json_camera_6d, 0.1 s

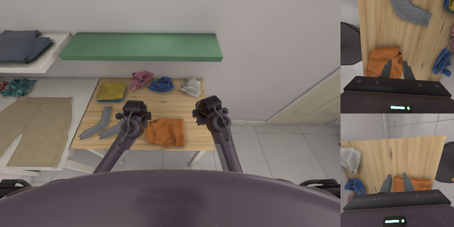R 151 24 686, -2 26 97, 5 96 -26, 30. L -135 38 678, -1 26 97, -5 -96 26, 30. Base. Head 0 58. Camera 730, 0 -53 -85
{"right": {"position": [0.151, 0.024, 0.686], "rotation": [0.999, -0.044, 0.030, 0.050, 0.964, -0.260], "gripper": 0.030}, "left": {"position": [-0.135, 0.038, 0.678], "rotation": [-0.999, 0.043, -0.021, -0.047, -0.964, 0.261], "gripper": 0.030}, "base": [0.000, 0.000, 0.000], "head": [-0.001, 1.013]}

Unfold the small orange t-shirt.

{"right": {"position": [0.138, 0.054, 0.680], "rotation": [0.999, -0.018, 0.029, 0.027, 0.949, -0.315], "gripper": 0.038}, "left": {"position": [-0.120, 0.063, 0.675], "rotation": [-0.999, 0.034, -0.006, -0.034, -0.948, 0.316], "gripper": 0.038}, "base": [0.000, 0.000, 0.000], "head": [-0.002, 1.013]}
